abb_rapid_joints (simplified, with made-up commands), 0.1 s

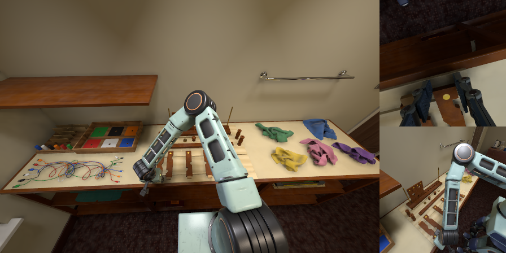R joints -8 71 52 120 76 -55 -50, 324 315 37, 22 0 -98, 0 100 0, 40. Torso joints 455. Base. Camera 1 131 814, 71 -3 -70, -4 -100 0
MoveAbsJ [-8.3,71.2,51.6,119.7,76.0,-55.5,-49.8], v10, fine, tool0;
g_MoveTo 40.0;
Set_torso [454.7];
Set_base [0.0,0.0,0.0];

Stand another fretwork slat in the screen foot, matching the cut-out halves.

MoveAbsJ [-8.3,70.9,51.7,119.9,76.3,-55.5,-49.9], v20, fine, tool0;
g_MoveTo 31.2;
